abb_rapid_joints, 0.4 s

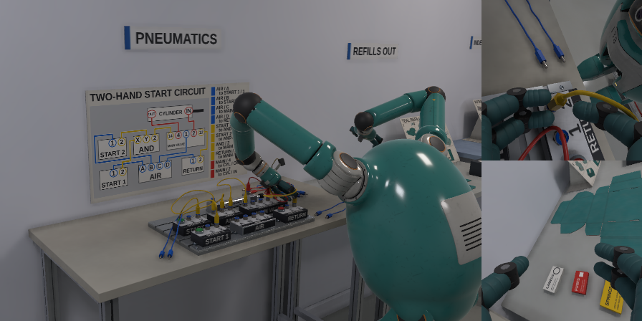R joints 158 87 -121 139 63 -113 -121, 454 -388 1076, 48 -75 -45, -87 -35 -35, 71, tips 0 -45 144, 12 43 145, -12 43 145. L joints 151 62 -145 108 3 60 171, 378 100 929, -48 -59 -65, -88 36 32, 19, tips 0 19 130, 12 -18 130, -12 -14 130. Torso joints 392. Base. Camera -859 1369 1489, 75 -62 -24, -63 -77 2
T_ROB_R: MoveAbsJ [158.4,86.8,-120.9,139.2,63.4,-112.6,-120.7], vmax, fine, tool0;
T_ROB_R: g_MoveTo 70.7;
T_ROB_R: Set_thumb [0.0,-44.7,143.8];
T_ROB_R: Set_index [11.5,43.1,145.5];
T_ROB_R: Set_middle [-11.5,43.1,145.3];
T_ROB_L: MoveAbsJ [151.1,61.7,-145.4,108.2,2.9,59.7,171.3], vmax, fine, tool0;
T_ROB_L: g_MoveTo 18.5;
T_ROB_L: Set_thumb [0.0,19.4,129.7];
T_ROB_L: Set_index [11.5,-18.0,130.4];
T_ROB_L: Set_middle [-11.5,-14.5,130.2];
Set_torso [392.2];
Set_base [0.0,0.0,0.0];

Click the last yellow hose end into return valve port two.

T_ROB_R: g_MoveTo 70.8;
T_ROB_R: Set_thumb [0.0,-44.5,143.8];
T_ROB_R: Set_index [11.5,42.8,145.7];
T_ROB_R: Set_middle [-11.5,43.6,145.7];
T_ROB_L: MoveAbsJ [148.9,61.0,-137.9,94.5,-5.0,80.6,169.4], vmax, fine, tool0;
T_ROB_L: g_MoveTo 25.0;
T_ROB_L: Set_thumb [0.0,23.0,129.6];
T_ROB_L: Set_index [11.5,-19.4,130.3];
T_ROB_L: Set_middle [-11.5,-18.2,130.5];
Set_base [-0.1,0.0,0.0];
